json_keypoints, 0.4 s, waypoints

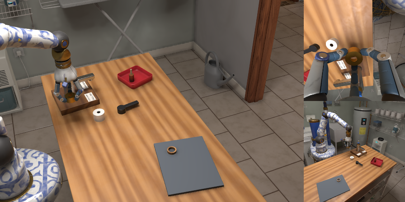R 300 307 984, 0 -1 -100, -85 52 0, 36, tips 0 -27 146, 22 12 146, -22 13 145. Base. Camera 401 -929 1847, 15 78 -60, 98 -21 -3
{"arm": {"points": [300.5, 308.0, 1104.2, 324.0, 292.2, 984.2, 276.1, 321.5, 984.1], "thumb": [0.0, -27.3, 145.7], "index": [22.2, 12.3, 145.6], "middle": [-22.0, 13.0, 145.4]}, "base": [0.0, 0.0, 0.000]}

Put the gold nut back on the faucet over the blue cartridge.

{"arm": {"points": [297.3, 365.2, 1177.4, 316.5, 359.3, 1057.2, 276.0, 368.9, 1057.5], "thumb": [0.0, -13.2, 140.4], "index": [4.4, 2.5, 136.7], "middle": [-4.6, 2.6, 137.3]}}
